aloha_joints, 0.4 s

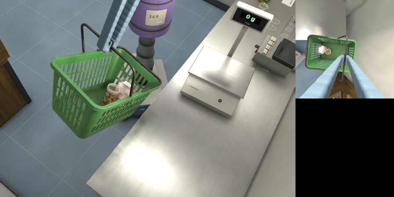R joints 16 9 111 -33 39 -29, 664 -321 1421, 30 -44 -85, 49 -69 53, 4. Torso joints 376. Camera 1296 -353 2116, -49 16 -86, 17 98 9
[0.272, 0.159, 1.941, -0.574, 0.677, -0.501, 0.02, 0.376]

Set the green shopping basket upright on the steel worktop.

[0.175, 0.158, 1.856, -0.466, 0.695, -0.696, 0.00, 0.376]
